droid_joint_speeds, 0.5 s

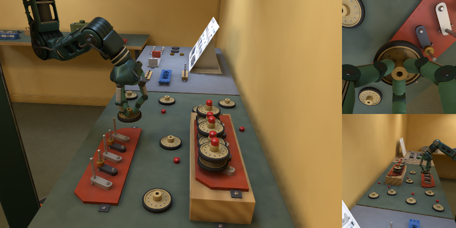R joints 68 -3 115 26 -81 142, 248 -285 131, 0 0 -100, -90 44 0, 16, tips 0 -16 152, 14 8 153, -14 8 152. Torso joints 801. Base. Camera -33 -985 500, 47 76 -46, 86 -52 2

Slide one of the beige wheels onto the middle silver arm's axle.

[0.64, 0.07, -0.12, 0.25, -0.19, -0.45, 0.99, 0.000, 0.000, 0.000, 0.000, 0.000, 0.000, 0.000, 0.000, 0.000, 0.000, 0.000, 0.000, 0.000]
